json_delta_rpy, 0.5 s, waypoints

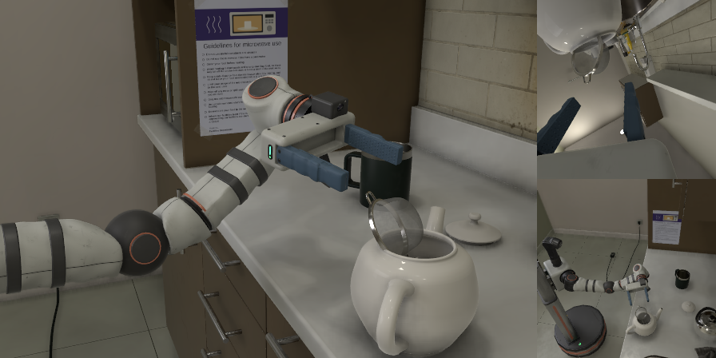R 354 -645 199, -42 -90 -15, 89 -44 11, 85. Camera -305 -762 386, 88 36 -31, 38 -93 -1

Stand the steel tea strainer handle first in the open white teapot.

{"arm": {"position": {"x": 6.3, "y": 15.6, "z": 31.5}, "rotation": {"roll": -0.2, "pitch": 0.0, "yaw": 0.1}}}
